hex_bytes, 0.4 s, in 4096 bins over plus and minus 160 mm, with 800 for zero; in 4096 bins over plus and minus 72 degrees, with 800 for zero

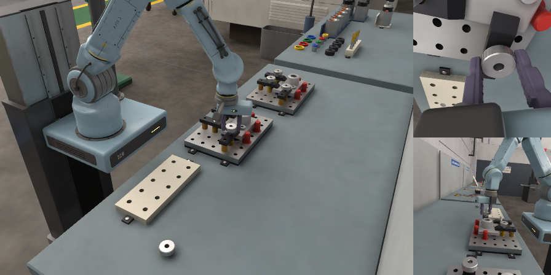R 61 573 919, 0 100 0, 99 0 -11, 35. Base. Camera 667, 0 56 83, 100 0 0

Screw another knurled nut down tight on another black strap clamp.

89F8548038047FFD5AFE5800800800
